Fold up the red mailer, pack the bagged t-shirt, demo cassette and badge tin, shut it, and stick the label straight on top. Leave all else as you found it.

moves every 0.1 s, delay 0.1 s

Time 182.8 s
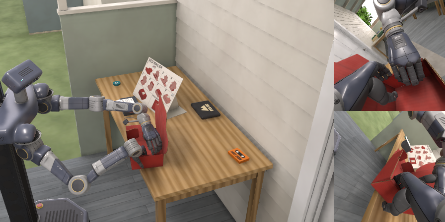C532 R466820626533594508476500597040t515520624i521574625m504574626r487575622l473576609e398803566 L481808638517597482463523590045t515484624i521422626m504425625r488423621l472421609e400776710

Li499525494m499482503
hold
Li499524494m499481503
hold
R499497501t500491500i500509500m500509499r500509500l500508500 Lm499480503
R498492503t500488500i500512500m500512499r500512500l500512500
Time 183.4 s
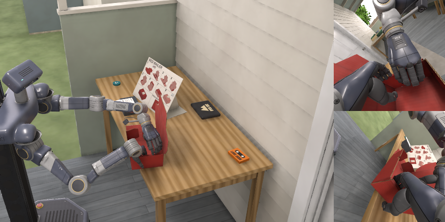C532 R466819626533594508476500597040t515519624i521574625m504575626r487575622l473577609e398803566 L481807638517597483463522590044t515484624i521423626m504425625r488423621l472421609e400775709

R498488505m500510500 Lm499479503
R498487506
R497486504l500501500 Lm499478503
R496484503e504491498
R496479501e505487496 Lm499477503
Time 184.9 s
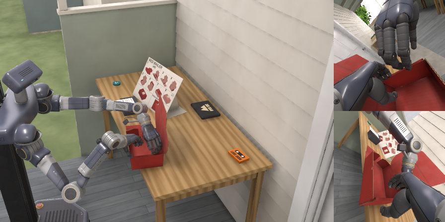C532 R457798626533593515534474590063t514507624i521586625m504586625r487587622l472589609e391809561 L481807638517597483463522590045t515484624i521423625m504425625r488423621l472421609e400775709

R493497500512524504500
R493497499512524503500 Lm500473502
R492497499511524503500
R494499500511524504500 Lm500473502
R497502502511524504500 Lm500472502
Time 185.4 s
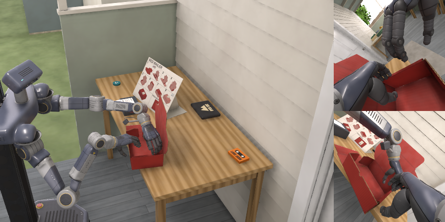C532 R453796626536591519571460558063t514507624i521586625m504586625r487587622l472589609e383818563 L481807638517597483463522590045t515484624i521423625m504424625r488423621l472421609e400775709

R500505503511524504500 Li500525494
R501506503511524503500
R501507502511525503500
R501507502512525504500 Lm499472502
R502506503512524503500e502504516
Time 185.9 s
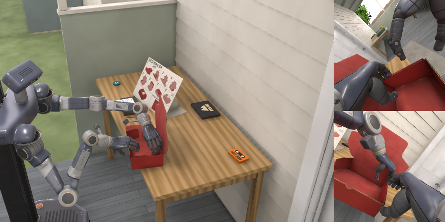C532 R453799627539589521589457515063t514507624i521586625m504586625r487587622l472589609e381825571 L481807638517597483463522590045t515484624i522423625m505424625r488423621l472421609e400775709

R502506502511524503500
R503510502508519503500 Li498526494m498472502
R506515502 Li498526493
R508516501
R508513501500500500500
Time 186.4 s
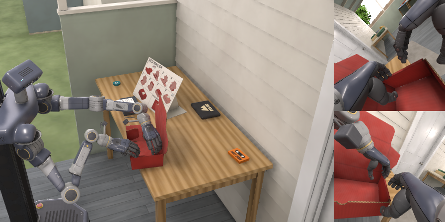C532 R455805629543588522590462476063t514507624i521586625m504586625r487587622l472589609e381828579 L480807638517597483463522590045t515484624i521422625m504424625r488423621l472421609e400775709

R508508501 Lm499471501
R509505502
R508503502 Li500527493
R506504501
R505506501t501501501
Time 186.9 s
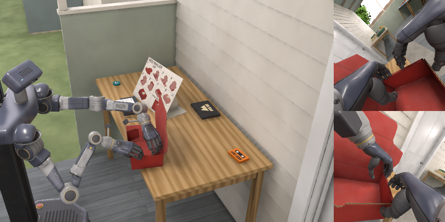C532 R459808629543588522590462476065t514506624i521586625m504586625r487587622l472589609e379829579 L481807638517597483463522590046t515484624i521422625m504423625r488423621l472421609e400775709

R503508501 Li499527493
R501509501t502503501
R501510501t502504500
R501510501i500498500m500499500r500498500l500498500 Lm499473502
Rt501507500i500494500m500498499r500494500l500494500 Li499528493
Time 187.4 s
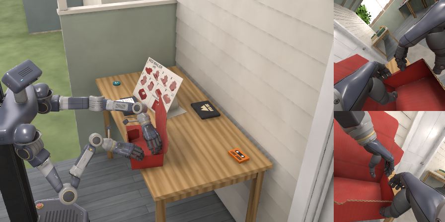C532 R459811630544587522589461476066t515506624i521588625m504586625r487587622l472589609e377830580 L480807638517597483463522590046t515484624i521422625m504423625r488423621l472421609e400775709

L500514502m500473502
Rt500507500i499492500m500496500r500495500l500496500
Rl500498500
Rt500507500r500498500l500498500 Li499528492
Rt501506500 Lm500474502
Rt501503500i499494500m500499500 L500510502t500495500i500508499m500498502r500504500l500504500
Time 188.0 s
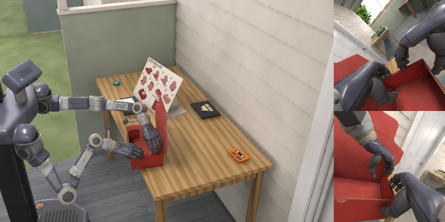C532 R459811630545587522589460476063t515508624i521588625m504584625r487579622l472581609e376831580 L480807638517597483463522590046t515484624i521423625m504423625r488423621l472421609e400775709

R502509500t501502500 L500503502i500502500m500503501
Ri499495501 L500496503t500495500i500501500m501504500r500504500l500504500
R501510501t500502500 L500489503t499500500m501501500r500503500l500503500
L498484506501501501500t500493499i500506499m500502499r500501500l500502500
Rt500501500 L496484512502503500500t500492498i500506499m500502499
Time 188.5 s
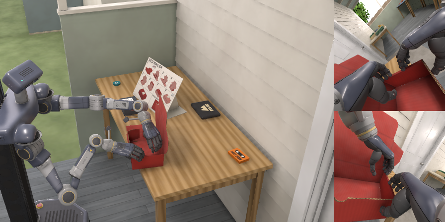C532 R460811630545586522588460476064t515507624i522589625m503584625r487579622l472581609e376831580 L481804639515598486463519591040t515479624i521423625m504425626r488428621l472426609e400773709

Ri499494500 L495487525503505500500t500499500i500503500m500503500e497490514
L492490540505507500500t501493499i500503500m500503500e496490522
L490493551506509499500t502482495i500509498m500506499e495493527
Rt500500501 L490494553506510499500t500504501i500500501m500501500
R500509501 L490496552506511499500i500497501m500499500
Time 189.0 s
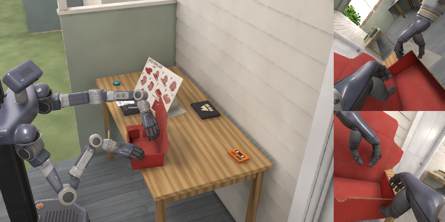C532 R460811630545586522588460476064t515507624i522590625m503584625r487579622l472581609e376831580 L477798659515599492475512596016t516463621i521434624m504431625r488428621l472426609e398768719

L490501552506510499500
Rt500502500i499493501 L489506553507510500500
Rt501507500i499490501m501498500 L489508553507510500500t500502500e493497518
Re502498498 L491510546505509499500e493497515
L493514534504506500500
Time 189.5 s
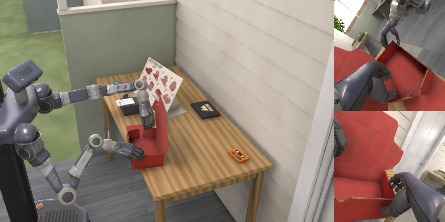C532 R459811630545586522588460476064t515508625i522590625m504584625r487579622l472581609e375831580 L471800689517599501494500600034t515477625i521429625m504429625r488428621l472426609e394768731

R501509501 L496519520503503500500
L499522507
L500525501
L500526499
L500520499
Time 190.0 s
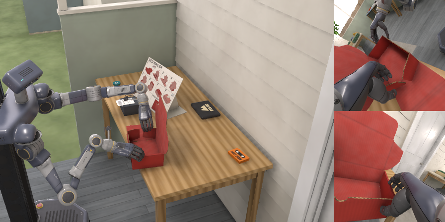C532 R460811630546586522588460476064t515508625i522590625m504584625r487579622l472581609e376831579 L470812696517598503499497600034t515478624i521428625m504429625r488428621l472426609e392773735

hold
L500501500
hold
hold
Lt500495500i500505500m500504500r500504500l500505500
hold
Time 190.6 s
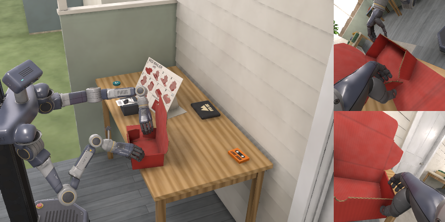C532 R460811630546586522588459476064t515508625i522590625m504584625r487579622l472581609e376831579 L470815696517598503499497600034t515478624i521429625m504429625r488428621l472426609e391775735

Lt500495500i500505500m500504500r500504500l500505500
Lt500495500i500505500m500504500r500504500l500505500
Lt500496500i500505500m500504500r500504500l500506500
Lt500496500i500505500m500504500r500504500l500506500
Lt500496500i500506500m500504500r500504500l500506500
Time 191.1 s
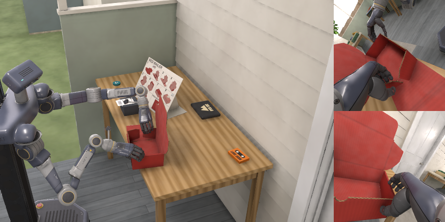C532 R460811630546586522588459476064t515508625i522590625m504584625r487579622l472581609e376831579 L470815696517598503499497600018t515470624i521437626m504436625r488435621l472436610e391775735

Lt500496500i500506500m500504500r500504500l500506500
Lt500495500i500506500m500504500r500504500l500506500
Lt500495500i500506500m500504500r500504500l500506500
Lt500495500i500506500m500504500r500504500l500505500
Lt500500499m500505500r500504500l500501499
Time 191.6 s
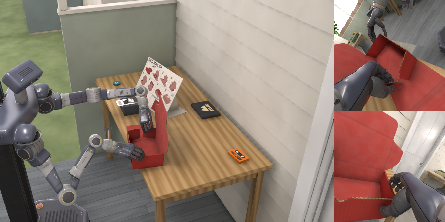C532 R460811630546586522588459476064t515508625i522590625m504584625r487579622l472581609e376831579 L470815696517598503499497600005t515464625i521446626m504442625r488441621l472444610e391775735

Lt500501499m500505500r500504500
Lm500505500r500504500
Lt501490497i500507497m500501499r500509500
Lt503473489i499515493m500504497r500502499
Lt506459478i498521489m501508495r501506498l500502500
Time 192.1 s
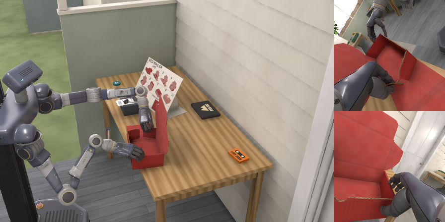C532 R460811630546586522588459476064t515508625i522590625m504584625r487579622l472581609e376831579 L470815696517598503499497600000t515465624i521451625m504447625r487446623l472444609e391775735

Lt507457475i496523488m501509495r501508496l501502500
Lr501507497
Lt506460476i497525486r501508496l501503499
Li497526486
hold
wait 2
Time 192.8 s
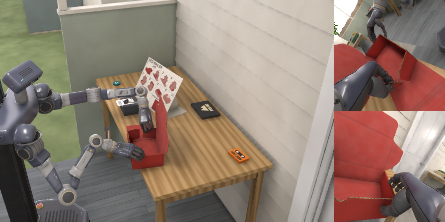C532 R460811630546586522588459476064t515508625i523590625m504584625r487579622l472581609e376831579 L470815696517599503499498600000t515461624i521451625m505448624r487446622l472445609e391775735

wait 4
L500502501
R500510501 L499503501
L498504501
R500511501 L498505501
L497506501
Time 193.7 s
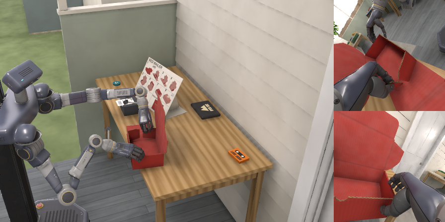C532 R460811630546586522588459476063t515509625i523590625m504584625r487579622l472581609e376831579 L469816695517598503499498600000t515462624i521451625m505448624r487447622l472446609e391776736

R501512501 L497507502
Ri498489500 L498506502
Lt508460476m499507496
Rt500503499i498490500 L499505502
Rt500502500
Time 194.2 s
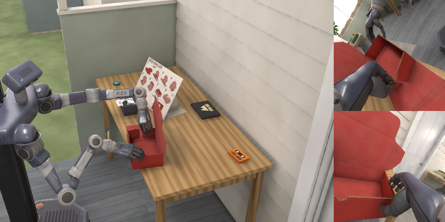C532 R460812630546586522588459476063t515509625i523591625m504584625r487579622l472581609e375831579 L469817695518598503499498600000t514462624i521451625m504448624r487447621l473446609e390777737

Rt500501500i498491501m500499500
R501510501t499500500 L500504502m501506497r502508497l500501500
R500507501i498492501 L501502502
R500505500 L499501502
R500505498500498504500t500499500 L494502501500497501500
R500505497500496503500 L490502500500495501500l499502499e491503513
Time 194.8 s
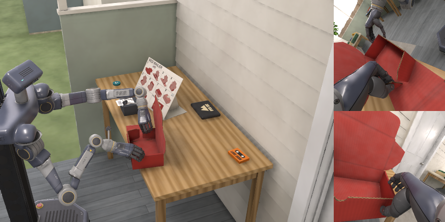C532 R460811630545586522589460476064t515508624i523591625m504584626r487579622l472581609e376831579 L468816695518598503499497600000t515461624i521451625m504448624r488447621l472446609e390777737

R499505496500495503500 L488502499500494501500e489502515
R499506496500495503500i498495500m500502500r500508500l500508500 L488502498500494501500
R500505496500495503500 L487502498500494501500
R500505495500496503500 L487502498500494501500
R500505495500496502500i497492501 L488502497500495501500
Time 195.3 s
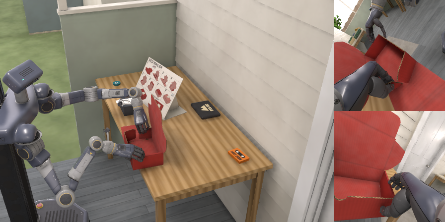C532 R460811629542587526591461484066t515507624i523591625m504585626r487585622l472588609e374831577 L463816695517598504490497599000t515461624i521451625m504448624r488448621l472447608e385779744

R500505495500496502500i497491501 L488502497500495501500
R500505495499496502500i496490501 L488502497500494501500
R500505495499497502500i497489500 L490502498i497527485m501505498l500501500
Ri497489500 L494502499500498501500
R500505498500500503500i497488500
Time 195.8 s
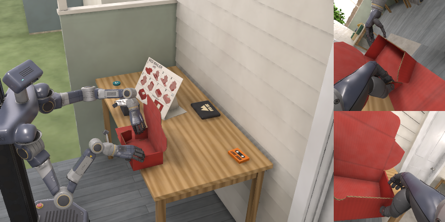C532 R460811627540587529591460492066t515507624i522590625m504586626r487587622l472589609e372831575 L457816693517598506482497598000t515461624i521451625m504448624r488448621l472447608e380781749

Ri497488500
Ri497487500
R499505498t500505500i498488500m500495500r500495500l500495500 L499501500t504478491i498514494m500503499r501504498
R498503498i499486500 L500501500t499500500i500501500m500501500r500501500l500499500
R497500498i499487500m500495500r500495500l500495500 Lt500501500i499498500m500498500r500498500l500498500
R496498498t500499500m500495500r500495500l500495500 L500500500t499502500i498496501m500497500r500497500l499498500
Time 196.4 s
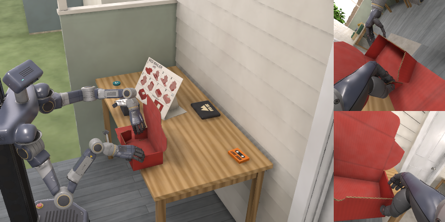C532 R460811627540587529592461492060t515510624i522589625m504582626r487583622l472584609e373831575 L457816693516599506481497598000t516463624i524451625m504448624r488448621l472447608e380781749

R496496499t501507499i499497500m500498499r500497500l500498500 L500498500t500502499i500493501m500495500r500496500l499496500
R496494499 L500495500t500506499i501485501m500492500r500492500l500493500
R495487499t501510500i500499500m500498500r500498500l500498500 L500487500t500515500i499477499m500485501r500484500l500486501
R495477498t500507500i500497500m500497500l500499500 L500475500t500518500i499479499m500483501r500481500l499482501
R494471498t500507500i500495500m500496500l500499500 L499466499t500512501i499485499m500485501l499487501e505480498
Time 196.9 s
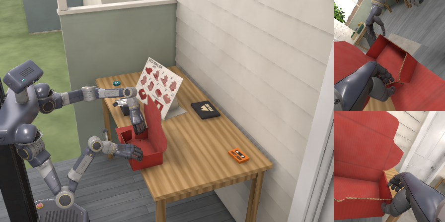C532 R458808626538588529592462492049t516517624i521583625m504578625r488579622l472580609e375829574 L458814693516599506481497598019t515472624i522438626m504438624r488438621l472438609e381779749

R494471498t500508499i500494500 L499466499t500505500r500492500l501490500e504479498
R496482499t499496500i500497500m500501500 L499479499
L499493500
hold
hold
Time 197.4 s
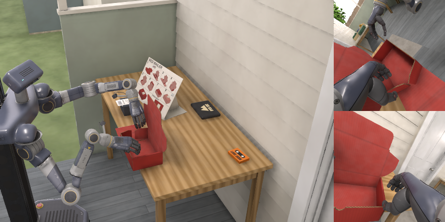C532 R456797625538588529592463492041t515520624i521577625m504576625r488577622l472579609e383823573 L458801693516599506481497598045t515483624i521423625m504423625r488423621l473421610e382772748

R498496499 L498496499l500499500
R496494499 L498494499501500499500
R497496499 L498495500
hold
hold
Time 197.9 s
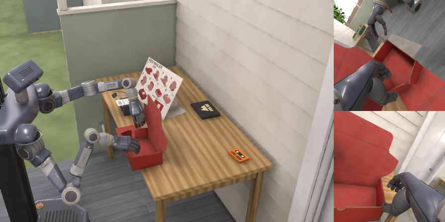C532 R455795625538588529592463492044t515517624i521577625m504577625r488577622l472579609e384823573 L458799693516598507481497598045t515483624i521423625m504423625r488423621l473421610e382771748

hold
R499499500
hold
R498498500 L498500499
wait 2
L499499500
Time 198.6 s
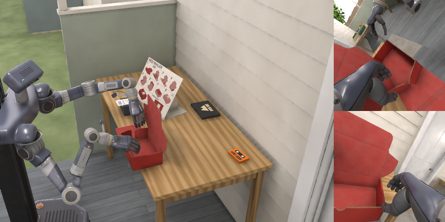C532 R455795625538588529592463492044t515517624i521577625m504577625r488577622l472579609e384822573 L458799693516598507481497598045t515483624i521423625m504423625r488423621l473420610e382771749

hold
R499500500499498500500
R503501505495489499500
R507501510491479498500
R509502512489475497500
R509502513489474497500
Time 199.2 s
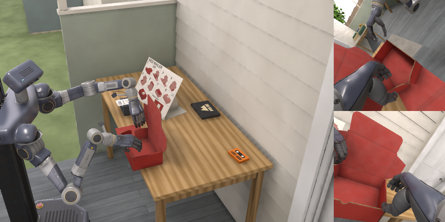C532 R458796628533590528591461516044t515517624i521577625m504577625r488577622l472579609e385821571 L458799693516598507481497598045t515483624i521423625m504423625r488423621l473420610e382771749

R509502513489474498500
R509501513489474498500
R509502514489474497500
R509502514489474497500
R508502514488474498500
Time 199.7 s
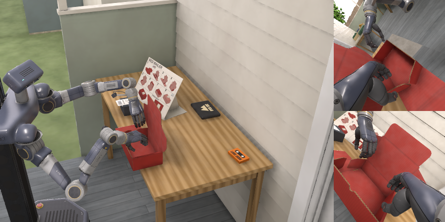C532 R463797635524594522569467565044t515517624i521577625m504577625r488577622l472579609e392812568 L458799693516598507481497598045t515483624i521423625m504423625r488423621l473420610e382771749

R508502514488474498500
R508502513489474497500
R508503513489474497500
R508502514489474497500
R508502513489475498500 L498499500
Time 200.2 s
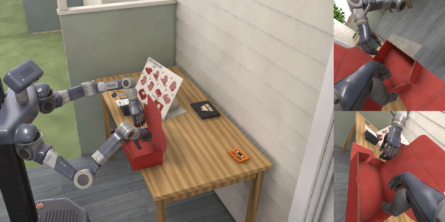C532 R467799642520597512531482593044t515517624i521577625m504577625r488577622l472579609e402799572 L458799693516598507481497598045t515483624i521423625m504423625r488423621l473420610e382771749

R507502511491479498500 L493499499499495500500
R504501508493484498500 L488500498498489501500
R501500504496491499500 L481500499498482501500
L476500501498475501500e476499522
L476500506497472501500e474496522
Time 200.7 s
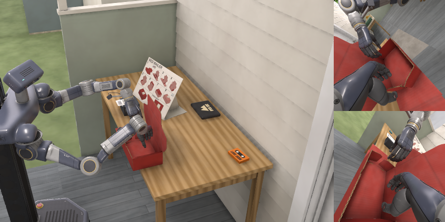C532 R471800647519598504496496600044t515517624i521577625m504577625r488577622l472579609e409787582 L453799693514599507465498594045t515483624i521423625m504423625r488423621l473420610e377772753

L479500510496472501500e475495519
Re500497498 L484502515497472501500e478496517
L487503519497471501500e479497513
L491505521497471501500e482497510
R499499500 L495507521497472501500e486495507
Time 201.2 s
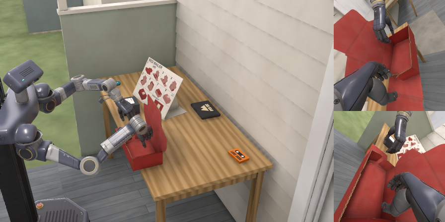C532 R471800647519598504497496600044t515517624i521577625m504577625r488577622l472579609e409786581 L442801701508599507418502558045t515483624i521423625m504423625r488423621l473420610e363770764

L499510518497472502500e492496504
L502512514497472502500e501497500
L506515508497472501500e509498496
L508517502497472501500
L509519493497471501500
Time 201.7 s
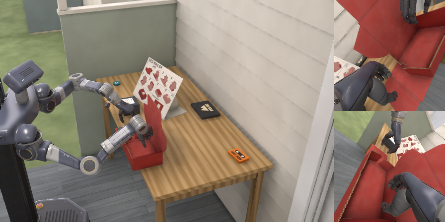C532 R471800647519598504497496600044t515517624i521577625m504577625r488577622l472579609e409786581 L443808709502600504400502507045t515483624i521423625m504423625r488423621l473420610e360768766

R499502499 L510520487497472501500
R499510499 L509517485498478500500
R499520499 L506513487499484500500
R499531499 L502507492
R499539500 L500501497500498500500
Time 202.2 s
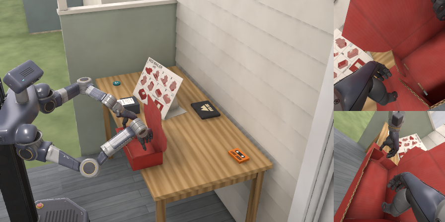C532 R471805647519598504497496600044t515517624i521577625m504577625r488577622l472579609e408789581 L448817704500600500405500468045t515483624i521423625m504423625r488423621l473420610e373771757

R498541500 L500499498
R498537500 L501499496
R499526499e494510498 L502499490e508496493
R500516499 L504499485
R499511499 L505499483
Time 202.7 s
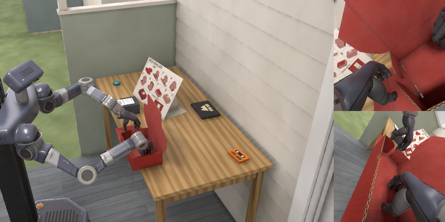C532 R471825647519598504497496600044t515517624i521577625m504577625r488577622l472579609e404800580 L449817700500600500406500466045t515483624i521423625m504423625r488423621l473420610e376770755

R499510500 L505500484
R500511500t501499501 L504500491
R500511499t502499501 L502501497
R500511499
Rt503500501
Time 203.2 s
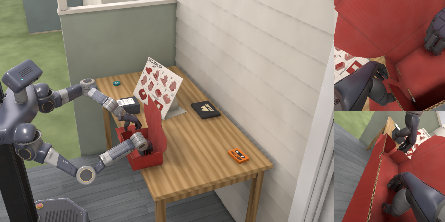C532 R471826647520598504497497600045t513517624i521576625m504577625r488577622l472579609e404800580 L451817695500600500406500466045t515483624i521423625m504423625r488423621l473420610e380770750

hold
Rt504500501
hold
Rt504500501 L501500500
hold
Rt505500501 L501500499
R500511499501500501500i500501500
hold
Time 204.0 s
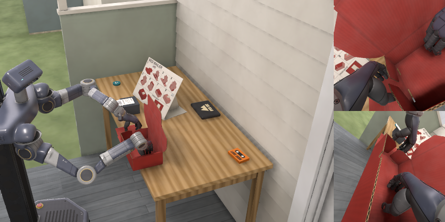C532 R471826647520598503497497600045t514517624i521576625m504577625r488577622l472579609e404800580 L451817695500600500406500466045t515483624i521423625m504423625r488423621l473420610e381770750

hold
Rt505500501 L503500493t500508500i500492500m500491500r500491500l500492500
L505500486t500517500i500483500m500483500r500483500l500488499
L506500483t500524500i500477500m500476500r500480500l500480494
L507499482t500523498i500476497m500479500r500482500e511497487
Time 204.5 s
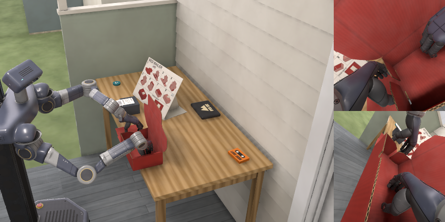C532 R471826647521598503497498600045t514516625i521577625m504577625r488577622l472579609e404800580 L452817691500600500406500466069t515495624i521410626m504411626r488410622l472410609e383771748

L506499482t501517496i501483495l500491495e511497486
L506500483t502511496i501490495r500493500l499495497e511499485
Rt505501500 L506500482r500496500e510498486
L506500483t503505498l499496498
Rt506501500 L505500487t503502499
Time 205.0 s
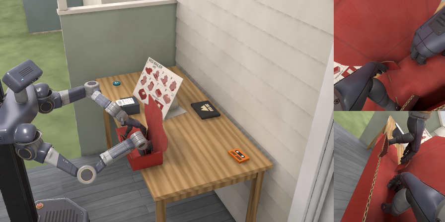C532 R471826647521598503497498600046t514516625i521577625m504577625r488577622l472579609e404800581 L455817683500600500406500466096t514516621i520393624m504394626r488394622l473399604e388769740

Ri500499500 L503500492t504500500i502496498
L501500496t504498501
L501500497t503496502
L502500497t502495502i501496498
L502500496t499495501
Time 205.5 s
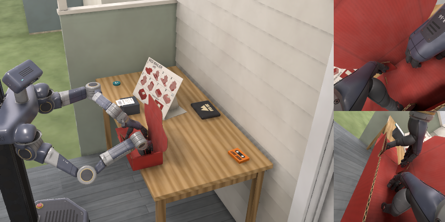C532 R471826647521598503497498600046t515516624i521577625m504577625r488577622l472579609e404800580 L457817678500600500406500466096t519513622i522393624m504394626r488393622l472396602e391769737

Rt506501501i500498500 L501500497t498496501
L501500497t497497500i500496498
L501500497
Ri501500500 L501500497
Ri500501500 L501500497i500499500
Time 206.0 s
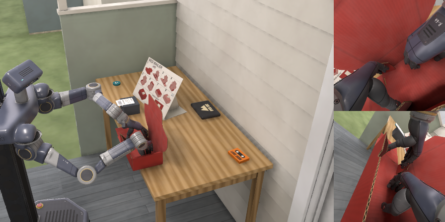C532 R471826647521598503497498600044t515517625i521576625m504577625r488577622l472579609e404800580 L458817676500600500406500466096t515506623i521394624m504394626r488393622l472396602e392770735

L501500496
L502500496i499500500m500499499
L502498497i500501500
L501488498
L500476499
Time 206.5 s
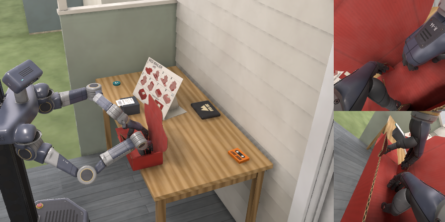C532 R471826647521598503497498600045t515517625i521577625m504577625r488577622l472579609e404800580 L458816675500600500406500466096t515506623i521395624m504394625r488393622l472396602e392769734

Rt506501500 L500470500e500482499
L500470500t501501500
L500470500t500503500
L500472500t500505500
L500483500t499504500
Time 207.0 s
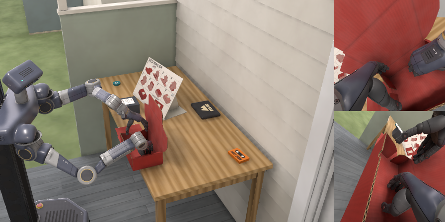C532 R471826647521598503497498600045t515517624i521577625m504577625r488577622l472579609e404800580 L458800675500600500406500466096t516509623i521395624m504393625r488393622l472396602e393762733

hold
Rt507501501
hold
hold
hold
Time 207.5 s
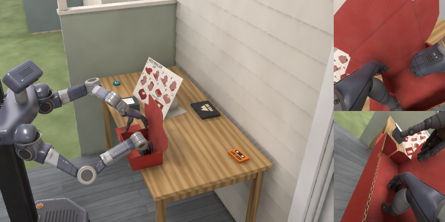C532 R471826647521598503497498600045t515517624i521577625m504577625r488577622l472579609e404800580 L458797675500600500406500466096t515512623i521395624m504393625r488393622l472396602e393760732

hold
hold
Rt507500500
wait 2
L500496500
Rt507500501 L500492500
L500493500
hold
